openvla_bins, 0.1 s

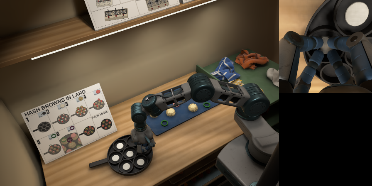R 21 283 1179, 10 75 66, -95 -12 28, 17, tips 0 -19 157, 18 0 157, 0 18 157, -18 0 157. Base. Camera 1024, -9 -75 -66

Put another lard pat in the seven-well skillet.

128 128 128 128 128 128 22 128 126 128 132 128 129 128 131 129 125 128 129 128 128 128
